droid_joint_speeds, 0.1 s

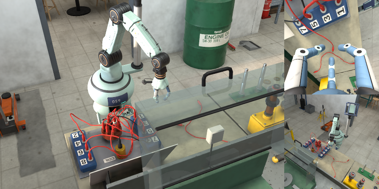R joints -21 13 108 -4 53 -104, 407 155 234, 0 -1 -100, -61 79 -1, 40, tips 0 -28 147, 24 14 147, -24 14 147. Torso joints 282. Base. Camera 1617 -423 1280, -74 29 -60, 38 92 -3

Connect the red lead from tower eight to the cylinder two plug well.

[-0.16, 0.20, -0.17, -0.05, -0.01, -1.02, 0.72, 0.000, 0.000, 0.000, 0.000, 0.000, 0.000, 0.000, 0.000, 0.000, 0.000, 0.000, 0.000, 0.00]
